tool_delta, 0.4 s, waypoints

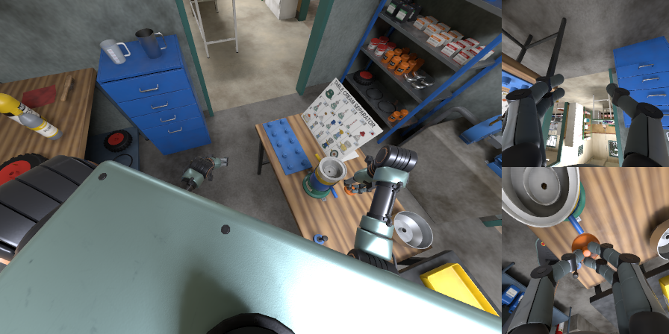R 415 645 230, 4 100 -1, 98 -4 -21, 1, tips 0 -10 145, 12 11 147, -12 4 145. L -176 767 432, 7 80 60, -99 0 12, 63, tips 0 41 146, 12 -39 147, -12 -39 147. Base. Camera 904, 0 89 45, 100 0 0

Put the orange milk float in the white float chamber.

R573454484500500500499t500504498i500492497m500500500 L500500500500500500501t500500500i500500500m500500500 B500500500
